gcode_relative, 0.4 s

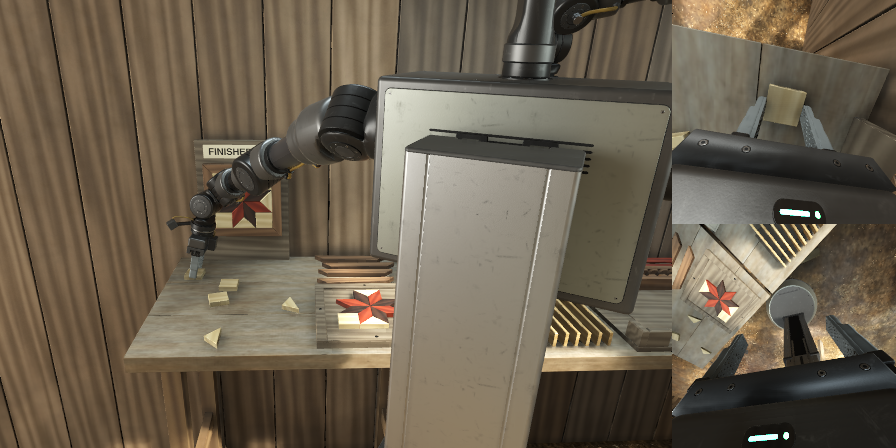R 317 13 453, 0 0 -100, 0 -100 0, 110. L 282 858 23, -11 20 -97, 88 47 0, 48. Base. Camera -673 -91 654, 83 43 -35, 46 -89 2

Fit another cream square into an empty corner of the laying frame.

T2 G91 G1 X-0.4 Y1.2 Z6.4 A0.0 B0.0 C0.0 S38.5
